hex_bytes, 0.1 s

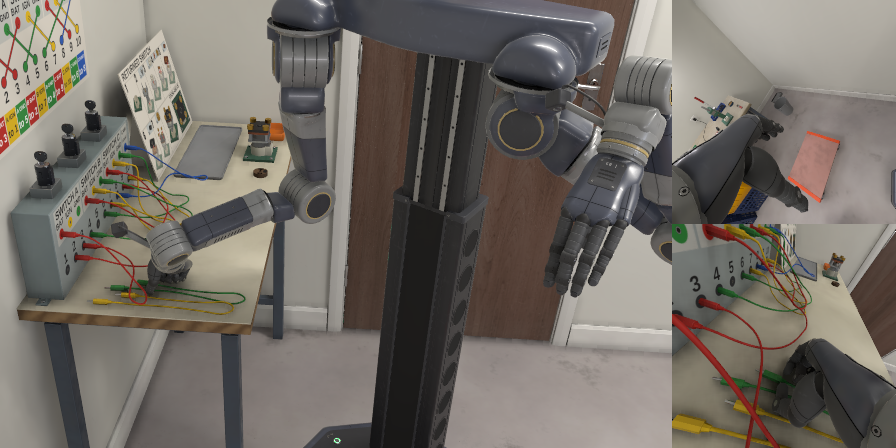R -345 890 1242, -36 93 5, 14 0 99, 5, tips 18 33 106, 18 62 107, 6 44 74, -10 40 66, -21 39 60. L 322 480 764, 0 100 0, 58 0 81, 96, tips 15 12 123, 21 -106 124, 4 -106 125, -13 -107 122, -28 -104 102. Base. Camera 885, 2 50 87, 100 -5 0

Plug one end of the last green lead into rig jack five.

800800800800800800EF8800800800800800800800800800800800800800800800800800800800800800000800800800800800800800800800800800800800800800800800800
